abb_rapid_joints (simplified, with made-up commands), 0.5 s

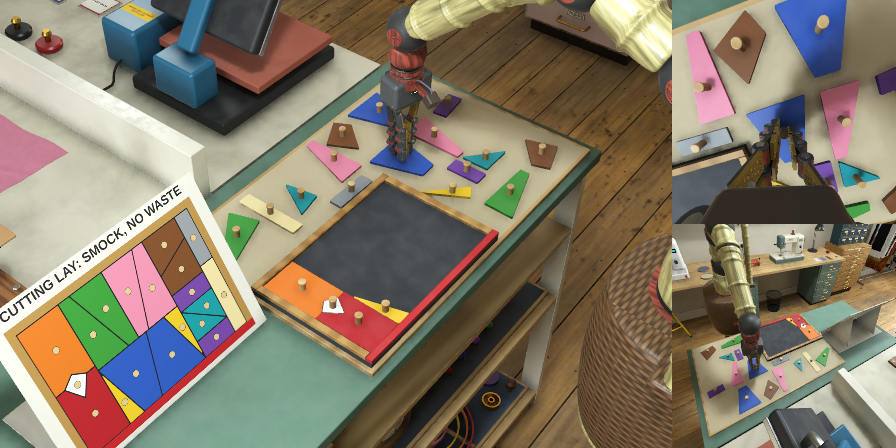R joints 1 30 28 73 0 48 10, 696 -5 46, 0 0 -100, -18 -98 0, 12. Torso joints 243. Base. Camera -300 1231 1354, 50 -52 -69, -73 -69 -1
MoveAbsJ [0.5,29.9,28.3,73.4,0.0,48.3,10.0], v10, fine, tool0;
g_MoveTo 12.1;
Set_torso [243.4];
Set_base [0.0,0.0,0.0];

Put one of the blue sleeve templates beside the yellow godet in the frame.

MoveAbsJ [-2.5,22.6,28.0,78.3,0.0,51.0,13.1], v150, fine, tool0;
g_MoveTo 0.4;
Set_base [0.1,0.2,0.0];
